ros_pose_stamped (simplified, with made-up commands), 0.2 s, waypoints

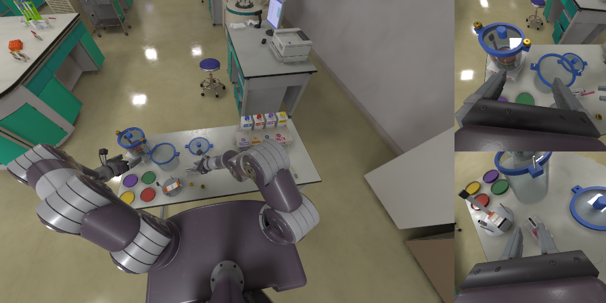R 467 116 105, 32 69 -65, 88 -47 -6, 34. L 500 433 240, 77 -21 -60, -27 -96 -1, 94. Base. Camera 11 -8 964, 52 -9 -85, -16 -99 0
right_pose: {position: {x: 0.4666, y: 0.1156, z: 0.1048}, orientation: {x: -0.786, y: -0.454, z: -0.344, w: 0.239}}
right_gripper: {position: 0.0337}
left_pose: {position: {x: 0.5000, y: 0.4328, z: 0.2397}, orientation: {x: 0.886, y: -0.123, z: 0.444, w: 0.055}}
left_gripper: {position: 0.0940}
base: {forward: 0.0000, left: 0.0000, turn_left: 0.000}

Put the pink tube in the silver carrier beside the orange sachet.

right_pose: {position: {x: 0.4687, y: 0.1119, z: 0.0950}, orientation: {x: -0.764, y: -0.462, z: -0.381, w: 0.240}}
left_pose: {position: {x: 0.5001, y: 0.4328, z: 0.2396}, orientation: {x: 0.886, y: -0.123, z: 0.443, w: 0.055}}
base: {forward: 0.0000, left: -0.0001, turn_left: 0.000}
